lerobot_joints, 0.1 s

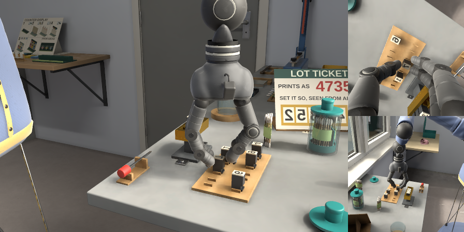R joints 118 20 -115 115 -65 17 -4, 657 -1 50, 0 0 -100, -99 -11 0, 21, tips 0 -23 177, 15 21 178, -15 21 178. Torso joints 503. Camera 669 -582 311, -16 94 -31, 99 16 -2
{"j1.pos": 117.6, "j2.pos": 19.6, "j3.pos": -115.2, "j4.pos": 114.6, "j5.pos": -65.5, "j6.pos": 17.2, "j7.pos": -3.6, "grip.pos": 14, "thumb_x.pos": 0.0, "thumb_y.pos": -22.7, "thumb_z.pos": 176.5, "index_x.pos": 15.2, "index_y.pos": 21.1, "index_z.pos": 177.8, "middle_x.pos": -15.2, "middle_y.pos": 20.8, "middle_z.pos": 177.6, "t1.pos": 502.7}

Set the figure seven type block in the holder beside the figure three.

{"j1.pos": 117.2, "j2.pos": 19.6, "j3.pos": -115.4, "j4.pos": 114.7, "j5.pos": -65.3, "j6.pos": 16.7, "j7.pos": -3.4, "grip.pos": 14, "thumb_x.pos": 0.0, "thumb_y.pos": -22.8, "thumb_z.pos": 176.5, "index_x.pos": 15.2, "index_y.pos": 20.8, "index_z.pos": 178.6, "middle_x.pos": -15.2, "middle_y.pos": 21.2, "middle_z.pos": 177.7, "t1.pos": 502.8}
